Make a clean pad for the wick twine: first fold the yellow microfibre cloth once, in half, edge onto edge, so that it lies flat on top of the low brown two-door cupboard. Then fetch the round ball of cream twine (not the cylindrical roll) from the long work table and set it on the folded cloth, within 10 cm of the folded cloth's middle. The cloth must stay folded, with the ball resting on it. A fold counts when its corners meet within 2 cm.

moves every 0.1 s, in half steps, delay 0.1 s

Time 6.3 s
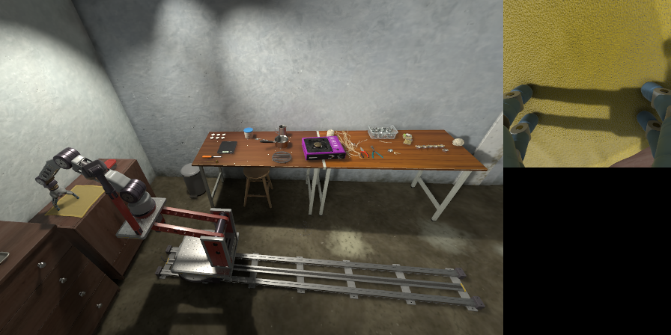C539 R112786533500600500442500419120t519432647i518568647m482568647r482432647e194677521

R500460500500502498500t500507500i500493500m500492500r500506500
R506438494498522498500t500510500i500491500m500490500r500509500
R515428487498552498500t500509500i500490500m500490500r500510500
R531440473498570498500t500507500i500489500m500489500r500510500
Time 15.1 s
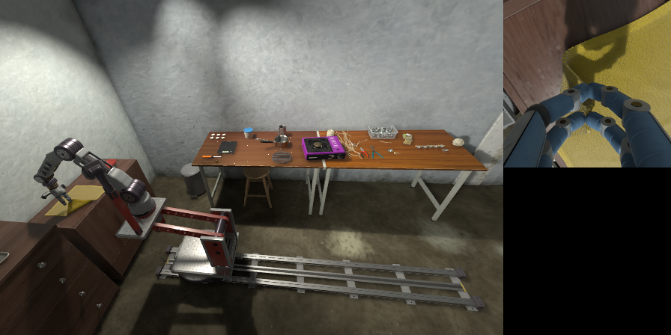C539 R133768518498600500412499547000t519497647i518506649m482505647r482490648e214657513

R436480554506472498500
R436474552506472498500
R434466539506472496500
R431458525506474496500
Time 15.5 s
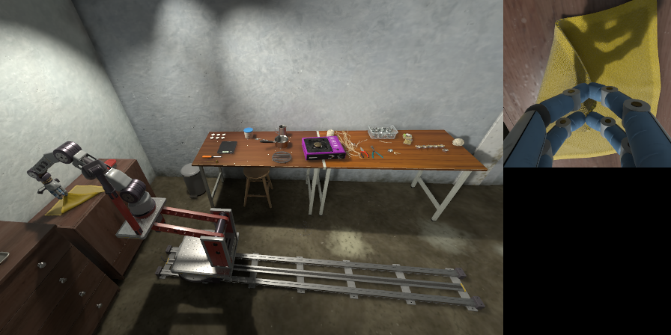C539 R118763530500600505404499527000t519497647i518506649m482505647r482490648e205665517

R432452505504484498500
R437450486502494500500
R449460472
R465474469
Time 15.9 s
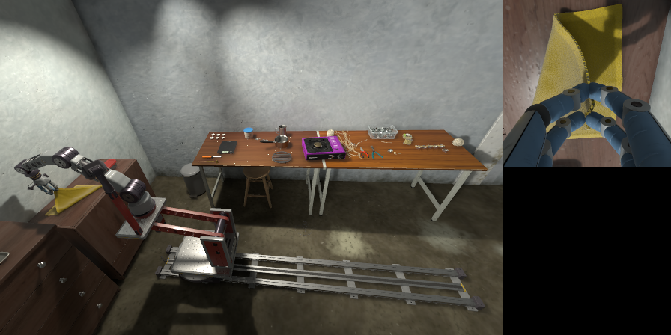C539 R104753532502600508401500514000t519497647i518506649m482505647r482490648e196675517

R483488479
hold
hold
hold
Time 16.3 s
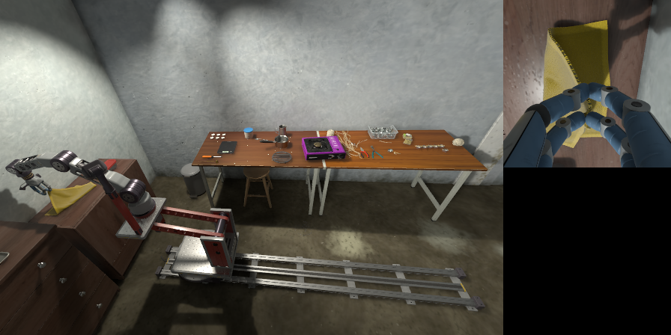C539 R099750528501600508401500514000t519497647i518506649m482505647r482490648e192678515

hold
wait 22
R492500490
R485500477
R481500471
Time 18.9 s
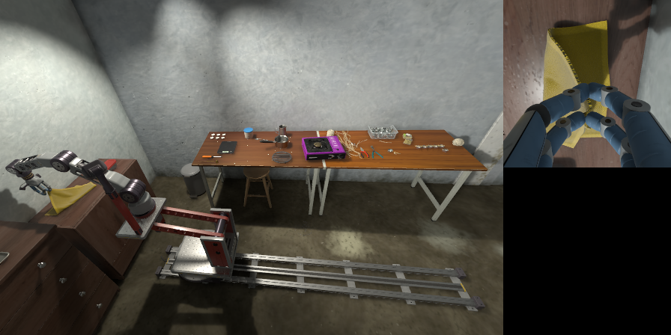C539 R098750526501600508401500514000t519497647i518506649m482505647r482490648e191680514

R481498473
R483500473
R485500475
R491502484
